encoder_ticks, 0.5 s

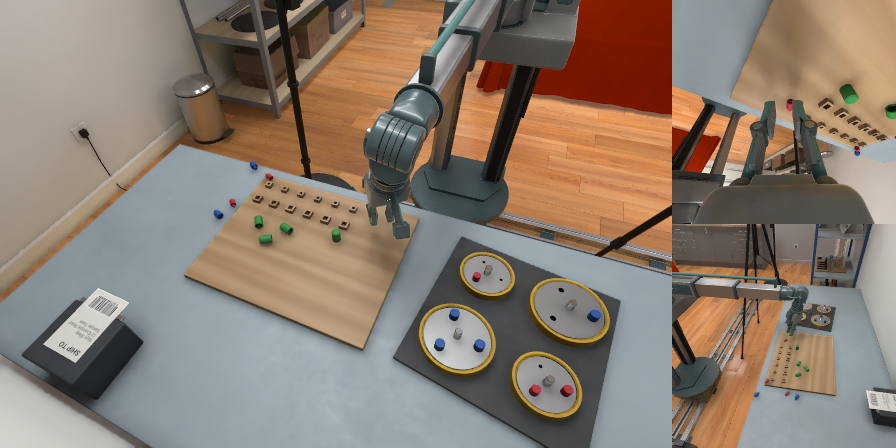R joints 2 91 208 209 -9 -103 140, 877 -70 64, -21 -15 -97, 59 -80 0, 22. Torso joints 628. Base. Camera 1369 97 633, -58 -32 -75, -41 91 -7
2074,3084,208,209,1941,878,3641,22,628,0,0,2048

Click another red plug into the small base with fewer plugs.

2093,3071,204,205,1949,885,3682,22,628,0,0,2048
